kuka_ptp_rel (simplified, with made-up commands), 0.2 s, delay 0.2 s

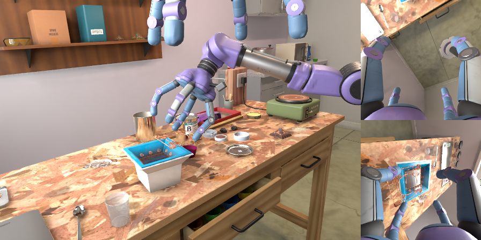R joints 56 15 54 69 -97 29, 872 -303 186, 51 43 -74, 86 -21 47, 127, tips 0 -80 179, 66 0 179, 0 66 179, -74 2 179. L joints 102 -18 13 68 -153 150, 737 24 430, 0 0 -100, -39 -92 0, 195, tips 0 110 179, 110 0 179, 0 -110 179, -110 0 179. Camera 729 423 421, 16 -94 -30, -99 -15 -5

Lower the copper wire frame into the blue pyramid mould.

R: PTP_REL {A1 2.61, A2 -0.61, A3 -4.50, A4 -1.46, A5 1.74, A6 -1.70}
R: GRIP(125.4)
L: PTP_REL {A1 0.17, A2 0.01, A3 -0.33, A4 -0.34, A5 0.46, A6 -0.41}
